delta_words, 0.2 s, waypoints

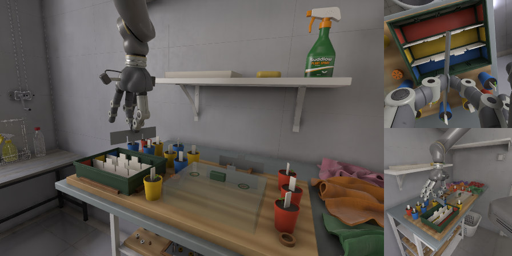R -178 112 598, -8 99 9, -70 -12 71, 0, tips 0 -12 175, 30 100 175, 0 9 178, -30 100 175. Base. Camera 294, 1 19 98, 100 -3 0

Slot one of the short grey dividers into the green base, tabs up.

R left 50 down 10 ccw 12t500512494i500500500m500481491r500500500 B499500500
